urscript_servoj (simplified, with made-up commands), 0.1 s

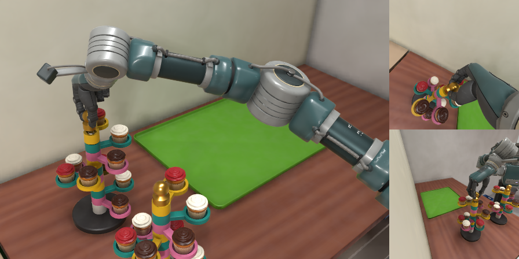R joints 112 27 -97 47 65 -90 65, 734 -295 285, 3 -4 -100, 64 -77 5, 15, tips 14 31 124, 23 61 126, 5 62 126, -10 43 56, -22 41 51. Torso joints 575. Base. Camera 402 429 778, 12 -82 -56, -98 -17 4
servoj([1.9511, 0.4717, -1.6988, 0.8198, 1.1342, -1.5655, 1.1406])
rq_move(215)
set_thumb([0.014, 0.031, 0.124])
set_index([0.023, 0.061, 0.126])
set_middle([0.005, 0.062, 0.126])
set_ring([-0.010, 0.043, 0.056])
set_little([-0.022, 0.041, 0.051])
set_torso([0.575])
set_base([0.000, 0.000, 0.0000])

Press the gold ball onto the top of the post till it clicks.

servoj([1.9403, 0.4786, -1.6987, 0.8355, 1.1313, -1.5637, 1.1516])
rq_move(254)
set_thumb([0.016, 0.051, 0.117])
set_index([0.022, 0.051, 0.123])
set_middle([0.005, 0.050, 0.120])
set_little([-0.021, 0.041, 0.051])
